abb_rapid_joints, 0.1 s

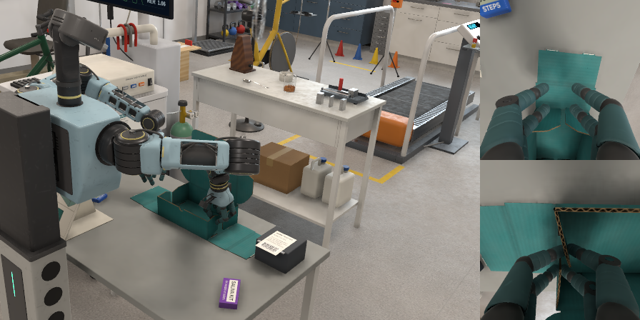R joints 93 51 -122 110 72 -57 -27, 458 -217 48, 17 1 -99, -3 100 0, 0, tips 19 3 124, 19 16 129, -19 5 130, -19 -7 131. L joints 95 32 -114 102 90 -68 -105, 443 105 91, 0 -1 -100, 100 10 0, 32, tips 19 25 131, 19 -24 131, -19 -24 131, -19 23 131. Torso joints 687. Base. Camera -728 -1196 968, 72 56 -41, 64 -77 7
T_ROB_R: MoveAbsJ [93.5,51.4,-121.8,109.8,71.5,-57.0,-26.7], vmax, fine, tool0;
T_ROB_R: g_MoveTo 0.0;
T_ROB_R: Set_thumb [18.8,3.2,123.9];
T_ROB_R: Set_index [18.6,16.3,128.5];
T_ROB_R: Set_middle [-18.6,5.5,130.2];
T_ROB_R: Set_ring [-18.6,-6.9,130.8];
T_ROB_L: MoveAbsJ [95.1,32.2,-114.1,102.4,89.7,-67.8,-105.0], vmax, fine, tool0;
T_ROB_L: g_MoveTo 32.3;
T_ROB_L: Set_thumb [18.6,24.7,131.4];
T_ROB_L: Set_index [18.6,-23.8,130.9];
T_ROB_L: Set_middle [-18.6,-23.6,130.8];
T_ROB_L: Set_ring [-18.6,23.3,131.1];
Set_torso [686.8];
Set_base [0.0,0.0,0.0];

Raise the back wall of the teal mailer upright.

T_ROB_R: MoveAbsJ [93.2,51.0,-121.9,109.6,71.4,-57.0,-26.4], vmax, fine, tool0;
T_ROB_R: Set_thumb [19.4,19.5,111.1];
T_ROB_R: Set_index [18.6,-3.8,120.6];
T_ROB_R: Set_middle [-18.6,-28.4,106.3];
T_ROB_R: Set_ring [-18.6,28.0,105.7];
T_ROB_L: MoveAbsJ [91.7,30.8,-117.8,98.9,86.7,-63.1,-109.7], vmax, fine, tool0;
T_ROB_L: g_MoveTo 35.2;
T_ROB_L: Set_thumb [18.6,25.4,131.7];
T_ROB_L: Set_index [18.6,-25.8,131.3];
T_ROB_L: Set_middle [-18.6,-25.4,131.2];
T_ROB_L: Set_ring [-18.6,25.0,131.6];
Set_torso [683.8];
